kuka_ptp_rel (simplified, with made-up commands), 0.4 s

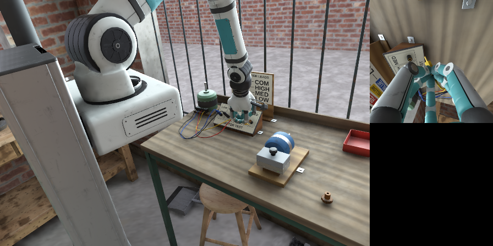R joints -10 57 106 -99 -11 -27, 583 147 121, 22 24 -95, -74 67 -1, 8, tips 0 -11 145, 10 -4 145, 9 9 145, -9 9 146, -9 -3 145. Torso joints 927. Base. Camera -92 -560 663, 43 76 -48, 82 -56 -15

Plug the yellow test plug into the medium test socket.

PTP_REL {A1 7.00, A2 6.88, A3 -15.59, A4 -24.77, A5 -25.42, A6 8.19}
GRIP(0.0)
